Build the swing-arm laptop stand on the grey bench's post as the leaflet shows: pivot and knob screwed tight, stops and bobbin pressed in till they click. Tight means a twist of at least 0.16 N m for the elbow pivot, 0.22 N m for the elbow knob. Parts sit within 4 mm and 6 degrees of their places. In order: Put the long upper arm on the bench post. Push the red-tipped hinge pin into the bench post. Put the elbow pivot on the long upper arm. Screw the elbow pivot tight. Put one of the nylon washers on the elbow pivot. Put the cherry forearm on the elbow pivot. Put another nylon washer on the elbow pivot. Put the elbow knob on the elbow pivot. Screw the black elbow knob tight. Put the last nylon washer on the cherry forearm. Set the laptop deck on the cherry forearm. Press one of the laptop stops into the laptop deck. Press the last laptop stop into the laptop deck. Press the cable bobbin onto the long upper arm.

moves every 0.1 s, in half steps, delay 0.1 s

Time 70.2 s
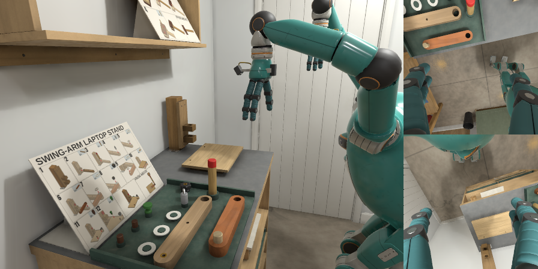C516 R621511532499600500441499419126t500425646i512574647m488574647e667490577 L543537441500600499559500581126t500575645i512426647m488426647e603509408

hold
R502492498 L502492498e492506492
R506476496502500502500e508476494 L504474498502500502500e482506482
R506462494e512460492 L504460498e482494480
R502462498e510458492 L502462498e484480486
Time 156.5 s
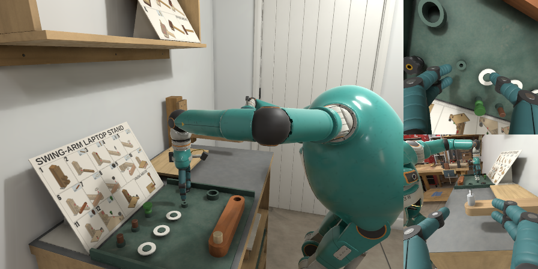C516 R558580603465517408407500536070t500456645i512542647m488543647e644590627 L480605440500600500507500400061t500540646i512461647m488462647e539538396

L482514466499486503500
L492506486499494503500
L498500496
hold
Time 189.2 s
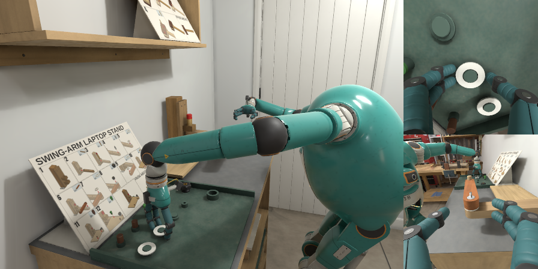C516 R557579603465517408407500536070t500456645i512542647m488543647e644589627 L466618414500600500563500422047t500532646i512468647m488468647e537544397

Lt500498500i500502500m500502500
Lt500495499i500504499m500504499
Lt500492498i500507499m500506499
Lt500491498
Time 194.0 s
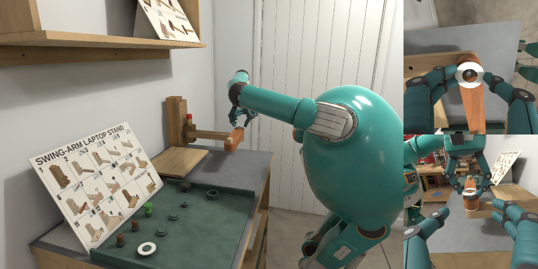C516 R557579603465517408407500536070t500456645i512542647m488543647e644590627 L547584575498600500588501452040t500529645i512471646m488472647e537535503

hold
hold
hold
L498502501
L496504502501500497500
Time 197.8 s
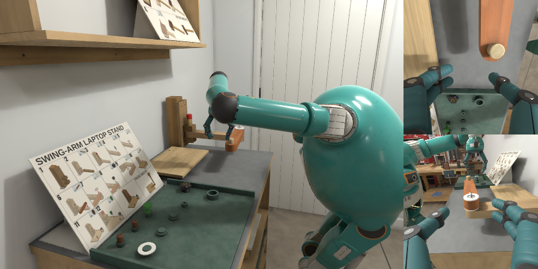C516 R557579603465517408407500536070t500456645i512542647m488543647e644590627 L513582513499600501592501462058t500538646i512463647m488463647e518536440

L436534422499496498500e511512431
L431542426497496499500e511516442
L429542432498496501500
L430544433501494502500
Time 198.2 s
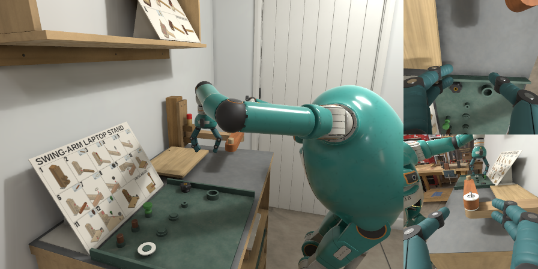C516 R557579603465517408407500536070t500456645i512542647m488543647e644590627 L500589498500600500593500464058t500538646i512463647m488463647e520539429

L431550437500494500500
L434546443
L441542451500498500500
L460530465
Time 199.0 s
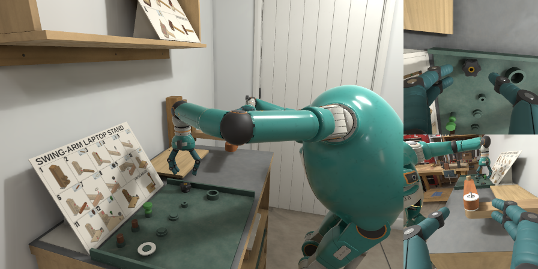C516 R557579603465517408407500536070t500456645i512542647m488543647e644590627 L481603480500600500595500468058t500538646i512463647m488463647e523545419

hold
L499506498501498502500t500498500i500502500m500502500
L498516496t500492499i500505499m500506499
L499530492500498500500t500497500i500502500m500502500
L500542489500498500500t500492498i500507499m500507499
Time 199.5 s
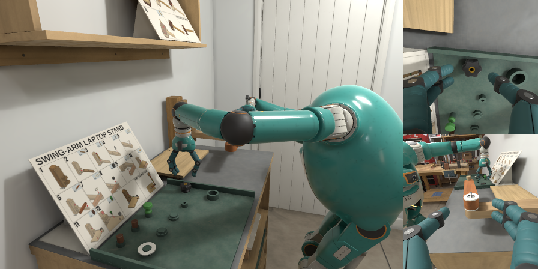C516 R557579603465517408407500536070t500456645i512542647m488543647e644590627 L481605479499600500595501469051t500534645i512466646m488466646e523546419

L501544491502498499500t500502500i500499500m500499500
L500538496e502508495
L500528500t500504501i500497501
L501520502
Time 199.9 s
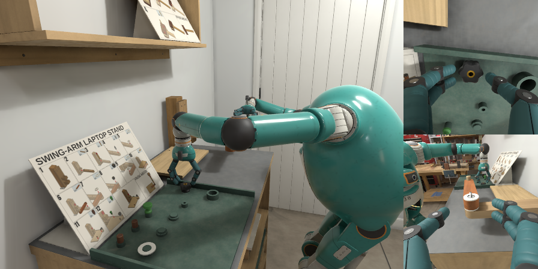C516 R557579603465517408407499536070t500456645i512542647m488543647e644590627 L481614478500600501596500471051t500535645i512466646m488467646e523548418

L500512500
hold
hold
Lt500496500i500504500m500504501
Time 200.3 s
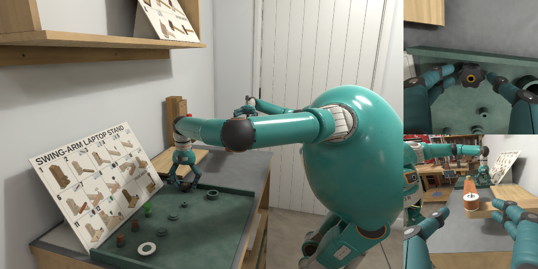C516 R557579603465517408407500536070t500456645i512542647m488543647e644590627 L481616478500600501596500470053t500536645i512465647m488466646e523549418

Lt500488500i500512500m500511501
Lt500488500i500512500m500512500
Lm500508500
Lt500496499i500503499m500503499
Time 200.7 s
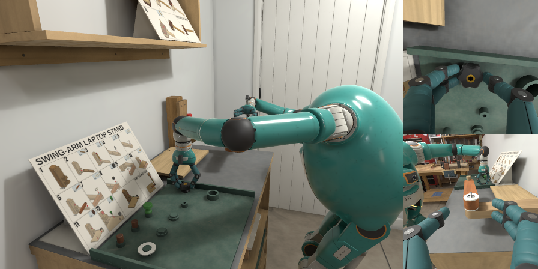C516 R557579603465517408407500536070t500456645i512542647m488543647e644590627 L481616478500600501596500470036t500527646i512474647m488474647e523549418

Lt500490497i500507498m500507498
Lt500485494i500511496m500511496
hold
Lt500484495i500513496m500513496
hold
Lm500513497
hold
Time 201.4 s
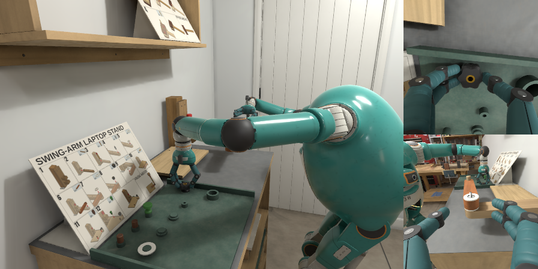C516 R557579603465517408407500536070t500456645i512542647m488543647e644590627 L481616478500600501596500470034t500525645i512475646m488475646e523549418

hold
L500486500
L501472502
L502456504
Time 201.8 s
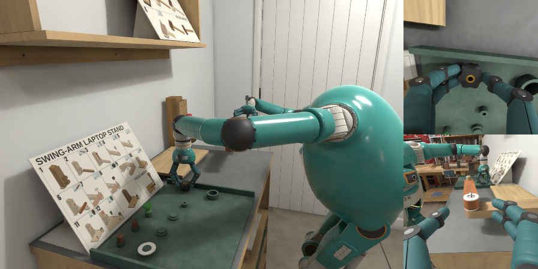C516 R557579603465517408407500536070t500456645i512542647m488543647e644590627 L481613478500600501596501470034t500525645i512475646m488475647e523548418

L506446509498498501500
L514440524500488500500
L524440542500478500500
L533438560500472500500
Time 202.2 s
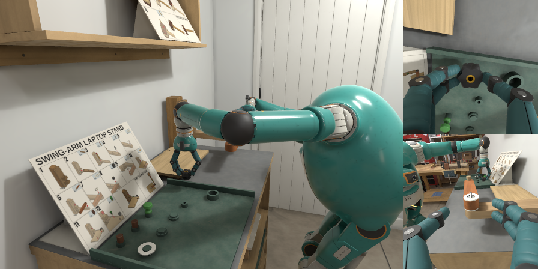C516 R557579603465517408407500536070t500456645i512542647m488543647e644590627 L483602482499600501597501476034t500525645i512475646m488475647e523545419

L540436572500468500500e486474546
L544434577500466500500e487470553
L545436579500464500500
L548442580500464500500
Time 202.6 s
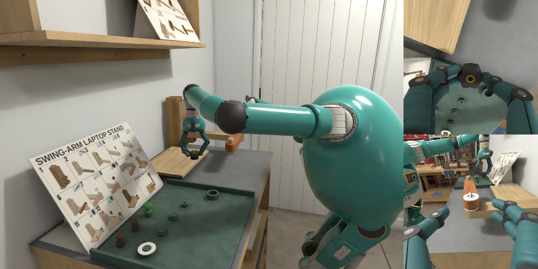C516 R557580603465517408407500536070t500456645i512542647m488543647e644590627 L492588498499600500600501501034t500525645i512475646m488475647e520539428

L550446581500464500500
L553454584500464500500
L557464587501464502500
L559474588503464501500e503476576
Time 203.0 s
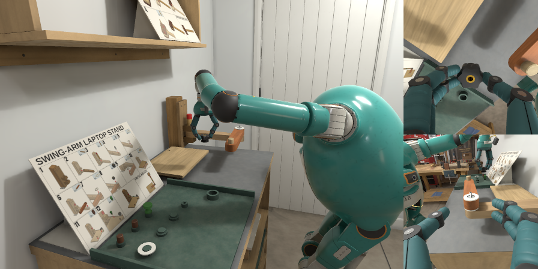C516 R557579603465517408407500536070t500456645i512542647m488543647e644590627 L504576519499600500595501531034t500525645i512475646m488475647e518534448

L561480587502462499500
L566488588502464499500
L567496590501464502500
L566498588501464502500
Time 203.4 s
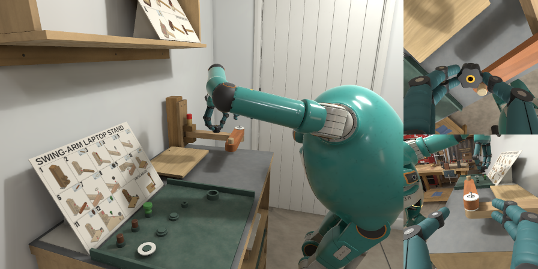C516 R557580603465517408407500536070t500456645i512542647m488543647e644590627 L518573538499600500583501556034t500525645i512475646m488475647e520530466

L566500588502464499500
L568500587502466499500
L568500587501466502500e541486585
L566500588501466502500e549486588
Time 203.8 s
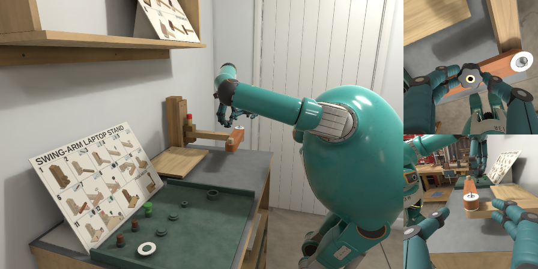C516 R557579603465517408407500536070t500456645i512542647m488543647e644590627 L532573558499600500566501576034t500525645i512475646m488475647e527528485

L565502586503466501500e553488582
L558504574503470501500e550494570
L545506557500476500500
L524516533500486500500
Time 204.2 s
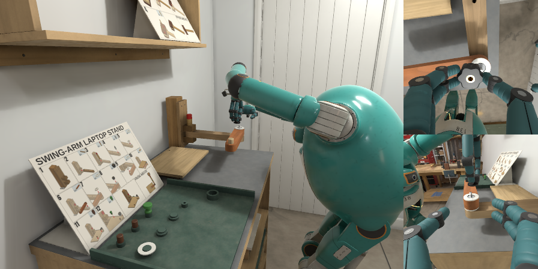C516 R558579603465517408407500536070t500456645i512542647m488543647e644590627 L544574574498600499547501588034t500525645i512475646m488475647e538527502

L510520513
L501514502
hold
L500500500
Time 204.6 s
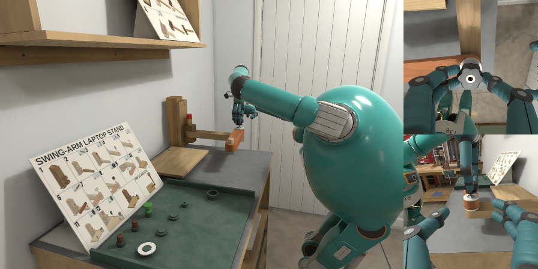C516 R557579603465517408407500536070t500456645i512542647m488543647e644590627 L546577576498600500545501589034t500525645i512475646m488475647e539529503

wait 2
L502500499501500497500
hold
L501502497501500497500
hold
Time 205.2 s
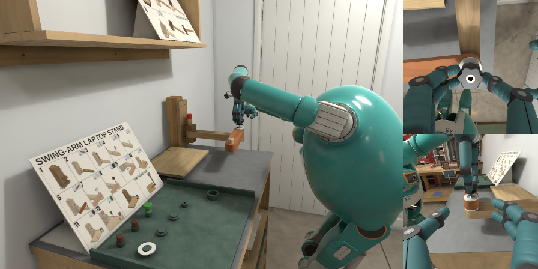C516 R557579603465517408407500536070t500456645i512542647m488543647e644590627 L546577576499600500545500589034t500525645i512475646m488475647e538529503

L500504500
L500504500
L500506500
L500504500
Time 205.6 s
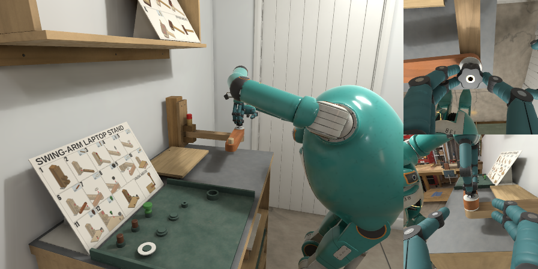C516 R557579603465517408407500536070t500456645i512542647m488543647e644590627 L546578575500600500545500589034t500525645i512475646m488475647e538529502

L500504500
L500506500
L500506500
L500504500
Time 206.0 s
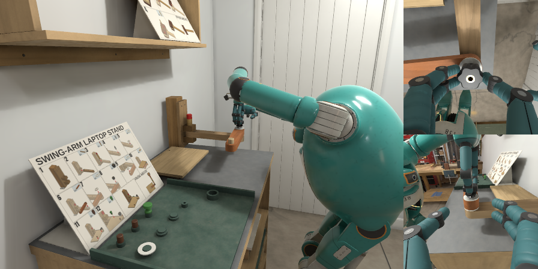C516 R557579603465517408407500536070t500456645i512542647m488543647e644590627 L546579575500600500545500589034t500525645i512475646m488475647e538530502

L500504500
L500504500
hold
L500504500
hold
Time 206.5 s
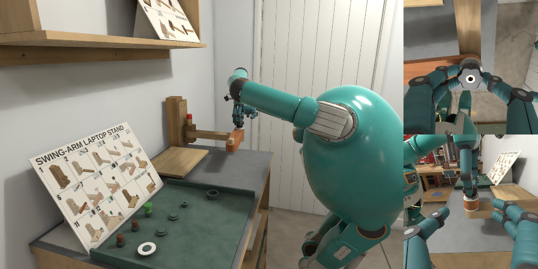C516 R557579603465517408407500536070t500456645i512542647m488543647e644590627 L546580575500600500545500589034t500525645i512475646m488475647e538530502

L500500500
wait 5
L500500500497546499500
L500500500497592499500
L500500500497608499500
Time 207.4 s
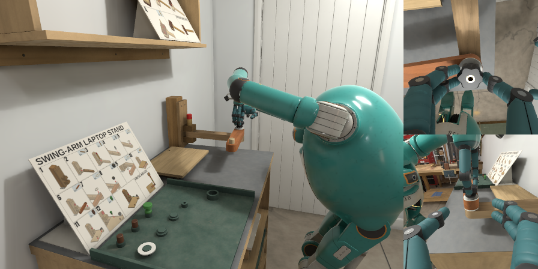C516 R557579603465517408407500536070t500456645i512542647m488543647e644590627 L546580575500600500565500576034t500525645i512475646m488475647e538532503

L500500500498610501500
L500500500498610501500e501502502
L500500500497610499500
L500500500497610499500
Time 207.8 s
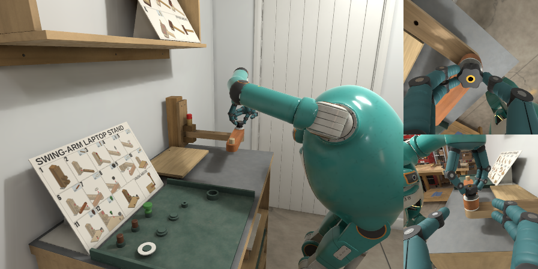C516 R557579603465517408407500536070t500456645i512542647m488543647e644590627 L546580575499600499600501504034t500526645i512475646m488475647e538533504

L500500500497610499500
L499500498498610501500e498502501
L499500498498610501500
L499500498496610500500
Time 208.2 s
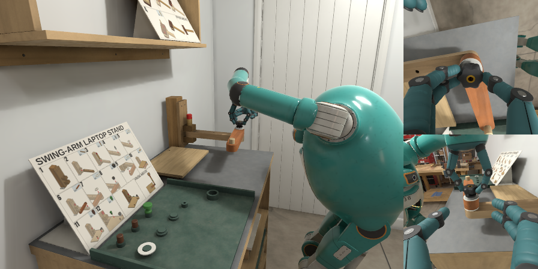C516 R557579603465517408407500536070t500456645i512542647m488543647e644590627 L546580575498600499577501436034t500526645i512475646m488475647e538534504

L497500499496610500500e500500500
L498500501497610499500
L497500499497610499500
L497500499497610499500
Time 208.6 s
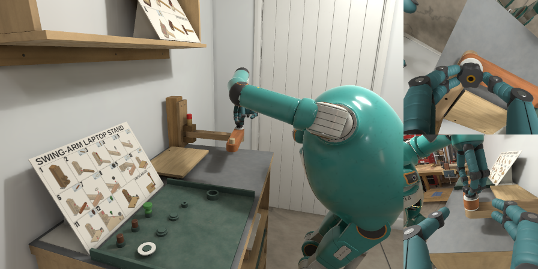C516 R558579603465517408407500536070t500456645i512542647m488543647e644590627 L546580575497600500495500400034t500526645i512475646m488475647e537535503

L498500501498610501500e498500496
L498500501498610501500
L498500501496610502500
L498500501496610500500
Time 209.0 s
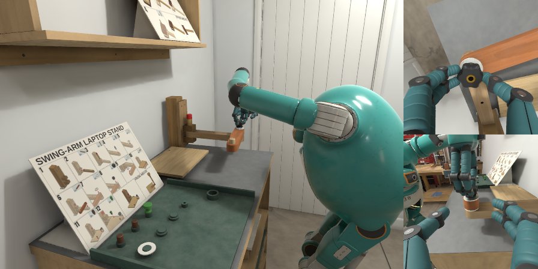C516 R558579603465517408407499536070t500456645i512542647m488543647e644589627 L546580575498600501422499437034t500526645i512475646m488475647e537536503

L496500502497610499500
L496500502498610501500e497500499
L498500501498610501500
L499500503498610501500
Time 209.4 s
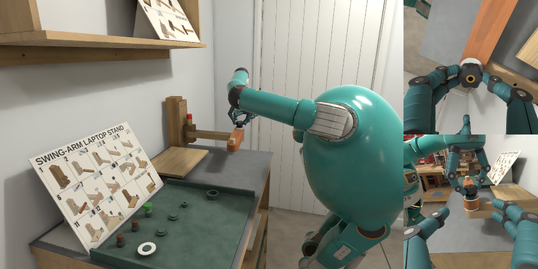C516 R558579603465517408407500536070t500456645i512542647m488543647e644590627 L546580575499600502400499505034t500525645i512475646m488475647e536537503

L499500503498610501500
L499500503498610501500e503498501
L499500503498610501500
L499500503498610501500
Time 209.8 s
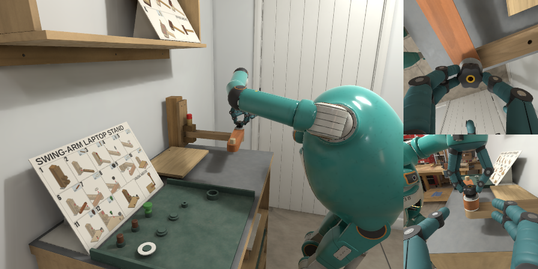C516 R557579603465517408407499536070t500456645i512542647m488543647e644590627 L546580575500600502436499577034t500525645i512475646m488475647e536538503

L501500502497602499500
L500500500498564501500
L500500500500522500500
L500500500500504500500
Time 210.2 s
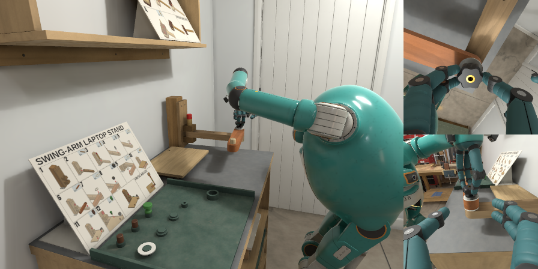C516 R557579603465517408407500536070t500456645i512542647m488543647e644590627 L546580575500600501499499600034t500525645i512475646m488475647e537538504

hold
Lt500488496i500509498m500510497
L500500500500502500500t500496499i500503499m500503499
L500500500500504500500t500501500i500499500m500499500
L500500500500502500500t500502500i500498500m500498500
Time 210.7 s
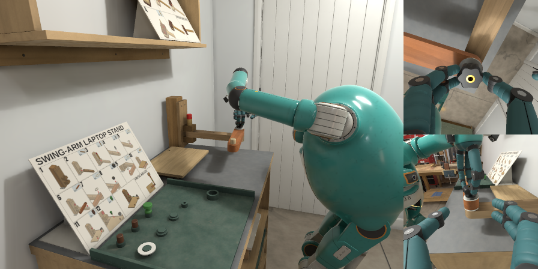C516 R557579603465517408407500536070t500456645i512542647m488543647e644590627 L546580575500600501502499600035t500526645i512474647m488474647e537538504

L500500500500498500500t500503500i500497500m500497500
L500500500500494500500t500504500i500496500m500496500
L500500500500486500500t500509500i500492500m500491500
L500500500502450499500e498494496
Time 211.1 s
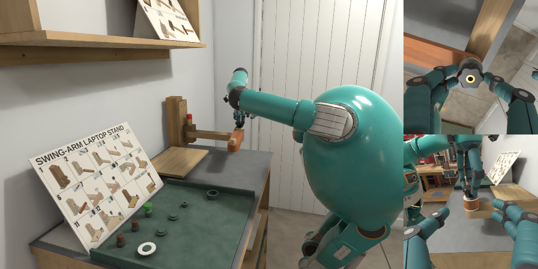C516 R557579603465517408407500536070t500456645i512542647m488543647e644590627 L546580575500600501499499600043t500530646i512470647m488470647e537538504

L500502500503412501500m500495500
L500500500503392501500
L500502500502386499500
L500500500502386499500e498492496
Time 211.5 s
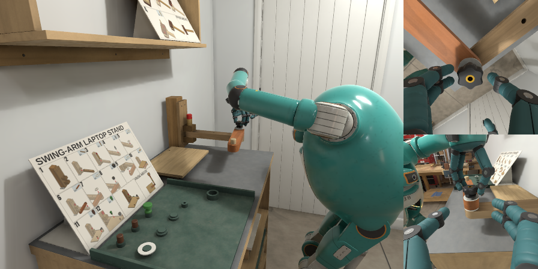C516 R557579603465517408407500536070t500456645i512542647m488543647e644589627 L546580575499600502446498584055t500537645i512465647m488464647e537538503

L499500498502384499500
L499498498503384501500
L500498500503384501500
L502500499502386499500e502494499
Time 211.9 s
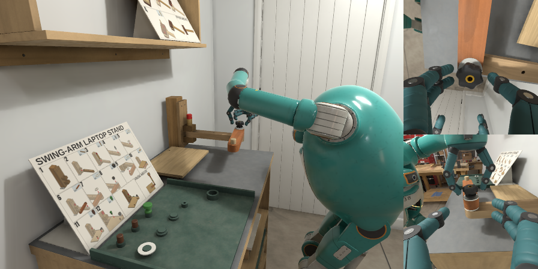C516 R557579603465517408407500536070t500456645i512542647m488543647e644590627 L546580575498600502400498502055t500537645i512464647m488464647e537537503

L502500499504384498500
L500500500504384500500
L500502500502384499500e503494501
L501500502502384499500
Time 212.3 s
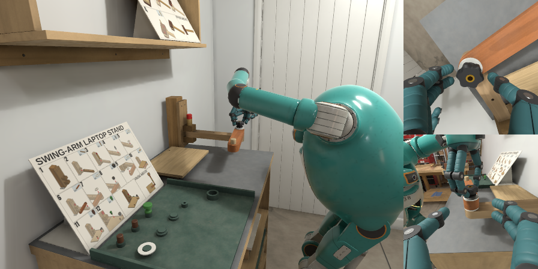C516 R557579603465517408407500536070t500456645i512542647m488543647e644590627 L546580575498600501434499425055t500537645i512464647m488464647e537536503

L501498502504384498500
L502500499504384498500
L499500498502384499500e501492497
L500502500502386499500
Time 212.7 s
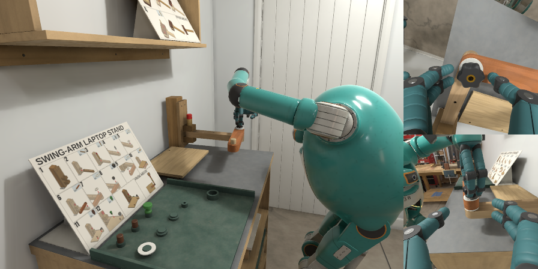C516 R557579603465517408407500536070t500456645i512542647m488543647e644590627 L546580575498600501506501400055t500537645i512464647m488464647e537536503

L500500500503384501500
L500500500504384500500
L500500500504384500500t500496500i500504500m500505500e499490498
L501500502504384498500t500488500i500512500m500512500
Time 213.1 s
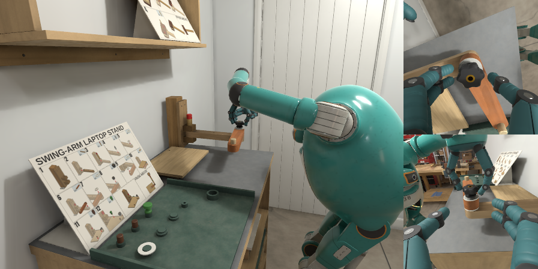C516 R557579603465517408407500536070t500456645i512542647m488543647e644590627 L546580575498600500586502449055t500537645i512464647m488464647e537534503

L501498502504384498500t500488500i500512500m500512500
L500500500504384500500t500488500i500512500m500512500
L498500501503392501500t500499499i500499499m500500499e501490497
L500500500500432500500t500495498i500501499m500503498
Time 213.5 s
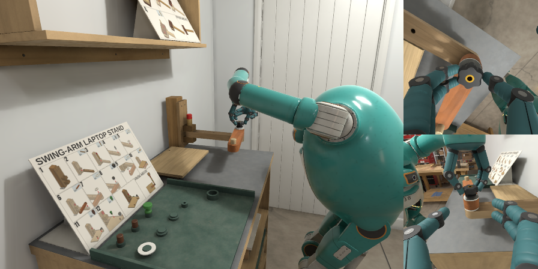C516 R558579603465517408407500536070t500456645i512542647m488543647e644590627 L547580576498600501594501533035t500527646i512476647m488475647e538532503

L500502500500472500500t500489496i500506498m500507497
L500500500500498500500t500492497i500505498m500505498
L499500498500516500500t500490497i500508498m500509498
L499500498500554500500
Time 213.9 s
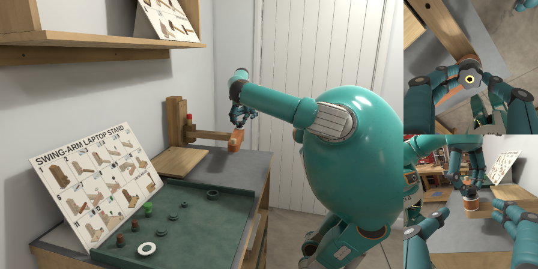C516 R557579603465517408407500536070t500456645i512542647m488543647e644590627 L547580576498600500586501551034t500526645i512475646m488475646e538532503

L499498498497594499500
L499500498497612499500m500508499e499502498
L500500500498614501500t500489497m500508498
L499500498498616501500t500487497i500508499m500509498
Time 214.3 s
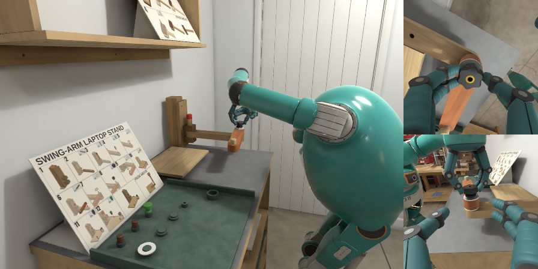C516 R557579603465517408407500536070t500456645i512542647m488543647e644590627 L547580575499600501600501494033t500526645i512476646m488476646e537533503

L499500498496616500500t500486496i500508498
L497500499496614502500t500485495i500510497m500511497
L498500501498616501500
L497500499497616499500e498502501
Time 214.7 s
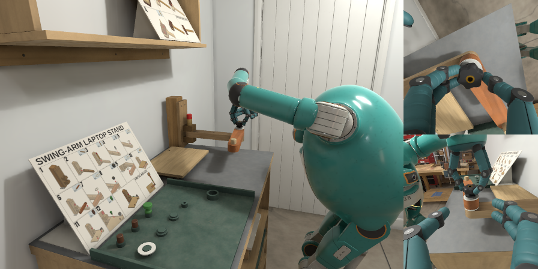C516 R558579603465517408407500536070t500456645i512542647m488543647e644590627 L547580575498600501550502414033t500526645i512476646m488476646e537536503

L497500499496614500500i500509498
L498500501496614502500
L498500501496616502500
L496500502496616500500e503498501
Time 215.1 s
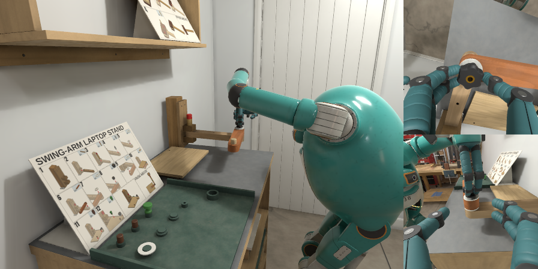C516 R558579603465517408407500536070t500456645i512542647m488543647e644590627 L546580575498600501477500403033t500526645i512476646m488476646e537536503

L496500502496616500500
L499500503498616501500
L499500503498614501500
L499500503496616502500
